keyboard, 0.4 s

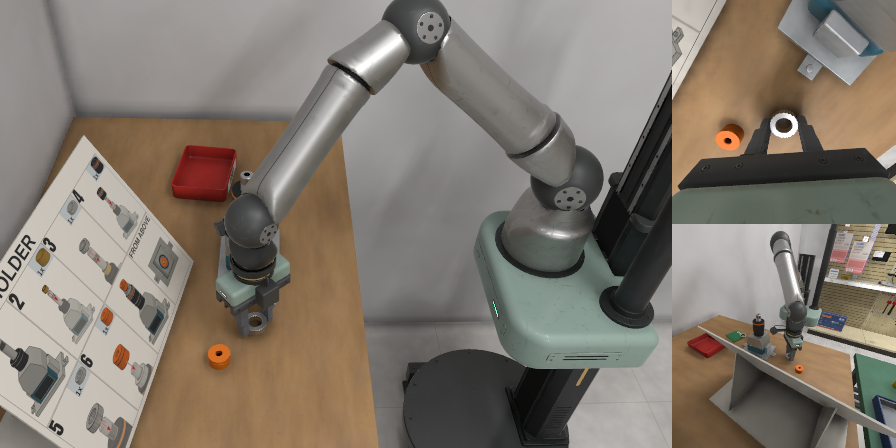R -77 846 666, 0 100 0, 74 0 68, 38. Camera 868, 5 68 73, 100 -7 0

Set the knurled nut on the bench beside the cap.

> f7 z18
